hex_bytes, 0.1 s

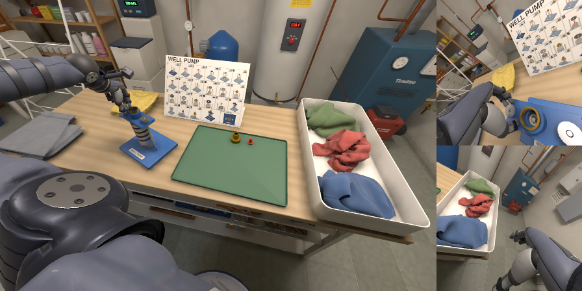R 536 311 107, 0 100 0, 59 0 81, 96, tips 15 -12 123, 21 106 124, 4 106 125, -13 107 122, -28 104 102. L -357 387 556, 0 100 0, 16 0 -99, 33, tips 15 -23 124, 23 -71 126, 6 -71 125, -10 -40 64, -22 -39 58. Base. Head 36 47. Camera 584, 0 73 68, 100 0 0

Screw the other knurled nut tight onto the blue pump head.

8008008008008008000008008008008008008008008008008008008008008008008017FF7F581B8086A6A6E800800800800800800800800800803801814800800800800800800800800
